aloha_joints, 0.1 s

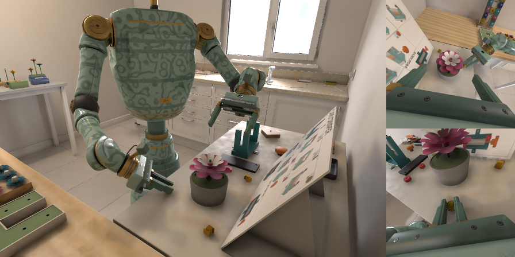R joints 30 18 -19 62 -120 73 -98, 547 -146 872, 32 77 -55, 92 -38 -1, 17. L joints 41 22 -35 92 -137 72 -47, 560 49 1041, 40 -71 -58, -87 -49 0, 110. Torso joints 422. Base. Camera 1053 -338 1281, -82 44 -38, 46 89 2
[0.715, 0.386, -0.613, 1.605, -2.392, 1.248, -0.817, 1.00, 0.519, 0.322, -0.338, 1.085, -2.101, 1.267, -1.713, 0.16, 0.422, 0.000, 0.000, 0.000]

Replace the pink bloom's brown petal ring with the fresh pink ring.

[0.715, 0.386, -0.612, 1.606, -2.393, 1.249, -0.817, 1.00, 0.521, 0.335, -0.346, 1.134, -2.114, 1.277, -1.664, 0.00, 0.422, 0.000, 0.000, 0.000]
